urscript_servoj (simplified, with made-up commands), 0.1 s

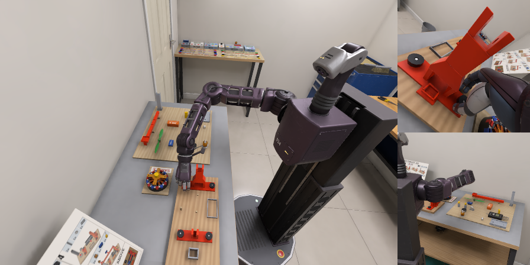R joints 90 31 -116 88 115 -31 -38, 511 -19 891, 0 0 -100, 21 98 0, 30, tips 12 17 105, 20 59 105, 5 60 105, -8 33 56, -17 33 50. Torso joints 684. Base. Camera 575 438 1614, -17 -73 -66, -98 19 4
servoj([1.5749, 0.5324, -2.0268, 1.5331, 2.0108, -0.5405, -0.6597])
rq_move(160)
set_thumb([0.012, 0.017, 0.105])
set_index([0.020, 0.059, 0.105])
set_middle([0.005, 0.060, 0.105])
set_ring([-0.008, 0.033, 0.056])
set_little([-0.017, 0.033, 0.050])
set_torso([0.684])
set_base([0.000, 0.000, 0.0000])

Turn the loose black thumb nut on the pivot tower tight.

servoj([1.5261, 0.5495, -1.9510, 1.4680, 2.0676, -0.6360, -0.8152])
rq_move(174)
set_thumb([0.014, 0.021, 0.104])
set_ring([-0.008, 0.033, 0.055])
set_little([-0.017, 0.033, 0.051])
